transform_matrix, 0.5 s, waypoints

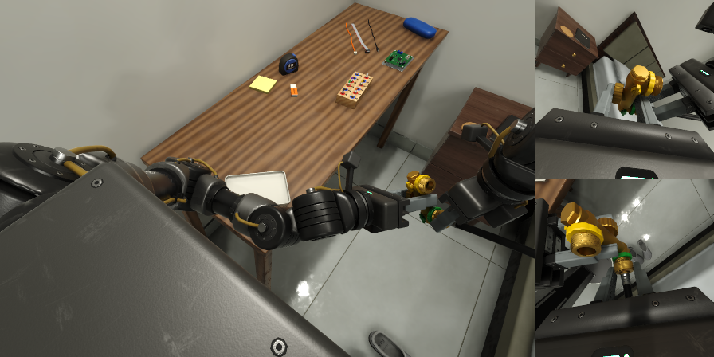R 480 -58 208, 1 7 -100, 86 -51 -3, 30. L 500 -1 203, 80 -59 -13, -38 -66 64, 36. Camera 108 46 645, 46 36 -81, 62 -78 0
right matrix: 0.512 0.859 0.014 0.480 0.856 -0.511 0.074 -0.058 0.071 -0.026 -0.997 0.208; gripper: 0.030
left matrix: 0.466 -0.382 0.799 0.500 0.463 -0.664 -0.587 -0.001 0.754 0.643 -0.133 0.203; gripper: 0.036

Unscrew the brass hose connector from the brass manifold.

right matrix: 0.527 0.850 0.000 0.480 0.847 -0.526 0.080 -0.057 0.068 -0.043 -0.997 0.206; gripper: 0.043
left matrix: 0.465 -0.383 0.798 0.500 0.461 -0.664 -0.588 0.000 0.755 0.642 -0.132 0.203; gripper: 0.000
